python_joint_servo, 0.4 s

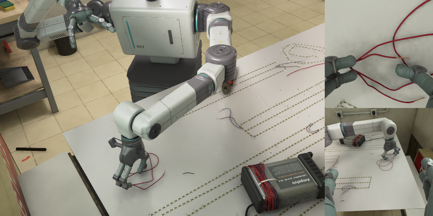R joints 62 69 -1 141 -86 66 -68, 437 -134 329, 66 65 -37, 71 -71 0, 126, tips 0 -75 146, 12 74 147, -12 74 147. L joints 107 15 -90 45 -92 82 -167, 781 84 18, 14 -4 -99, -94 31 -14, 54, tips 0 32 130, 12 -39 129, -12 -38 129. Torso joints 133. Camera 1434 402 875, -74 -23 -63, -24 97 -7
right.servo_j([1.082, 1.203, -0.013, 2.461, -1.507, 1.160, -1.191])
right.gripper.move(0.126)
right.move_thumb(0.000, -0.075, 0.146)
right.move_index(0.012, 0.074, 0.147)
right.move_middle(-0.012, 0.074, 0.147)
left.servo_j([1.860, 0.253, -1.572, 0.788, -1.608, 1.430, -2.922])
left.gripper.move(0.054)
left.move_thumb(0.000, 0.032, 0.130)
left.move_index(0.012, -0.039, 0.129)
left.move_middle(-0.012, -0.038, 0.129)
torso.move(0.133)

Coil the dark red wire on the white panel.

left.servo_j([1.867, 0.254, -1.569, 0.788, -1.605, 1.438, -2.922])
left.gripper.move(0.050)
left.move_thumb(0.000, 0.032, 0.129)
left.move_index(0.012, -0.034, 0.129)
left.move_middle(-0.012, -0.035, 0.130)
